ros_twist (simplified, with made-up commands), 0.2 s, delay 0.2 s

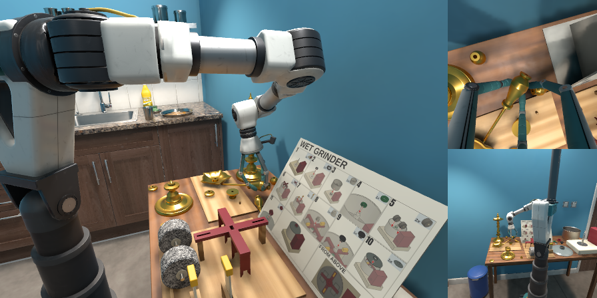R 500 -387 48, -4 -21 -98, -98 17 0, 31, tips 0 -31 199, 15 10 196, -14 8 198. Base. Camera -297 -559 509, 87 34 -35, 34 -94 -5

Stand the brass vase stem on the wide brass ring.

twist: {linear: {x: -0.087, y: 0.181, z: 0.057}, angular: {x: 0.94, y: -0.14, z: 0.07}}
gripper: {position: 0.015}
thumb: {thumb_x: 0.000, thumb_y: 0.000, thumb_z: 0.000}
index: {index_x: 0.000, index_y: 0.000, index_z: 0.000}
middle: {middle_x: 0.000, middle_y: 0.000, middle_z: 0.000}
cmd_vel: {linear: {x: 0.000, y: 0.000}, angular: {z: 0.00}}
